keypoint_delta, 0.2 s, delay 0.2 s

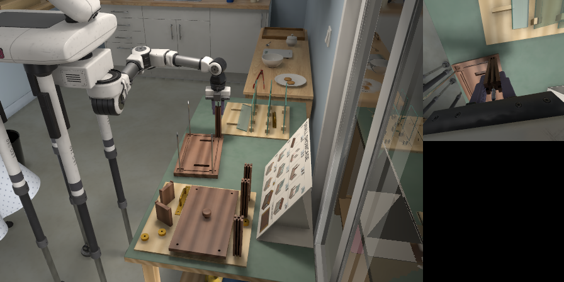R 21 802 1479, 1 100 0, 99 -1 -11, 28. Base. Camera 965, -1 55 84, 100 1 0

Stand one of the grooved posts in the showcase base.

R500496500527500497472500503 B500500500
